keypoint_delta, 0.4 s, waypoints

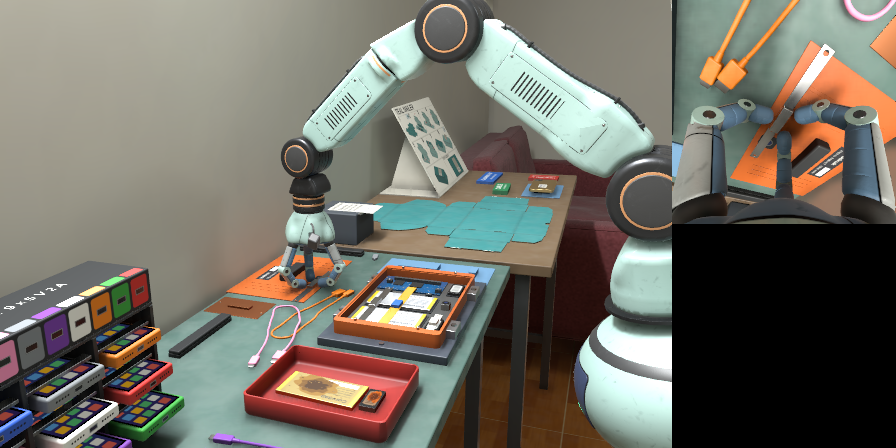R -58 441 1165, 0 100 0, -92 0 39, 27, tips 0 -22 133, 19 11 132, -19 11 133. Base. Camera 445, -1 26 96, 100 3 0

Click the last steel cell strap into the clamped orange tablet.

R500505500494500502506500498t500505500i496498500m504497500 B500500500
